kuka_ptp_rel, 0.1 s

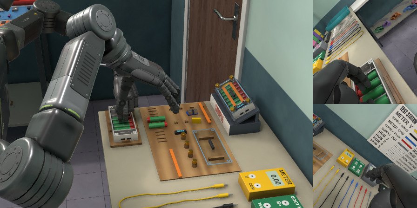R joints 126 56 -76 114 -91 98 -123, 434 -228 358, 0 0 -100, 100 0 0, 96, tips 15 -12 123, 21 106 124, 4 106 125, -13 107 122, -28 104 102. L joints 100 65 -110 102 132 -52 -73, 427 224 45, 0 -12 -99, -1 99 -12, 21, tips 15 -29 124, 24 -65 125, 7 -66 125, -10 -40 66, -22 -39 59. Torso joints 219. Base. Camera 300 -1028 856, 16 84 -52, 98 -19 0

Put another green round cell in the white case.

L: GRIP(22.4)
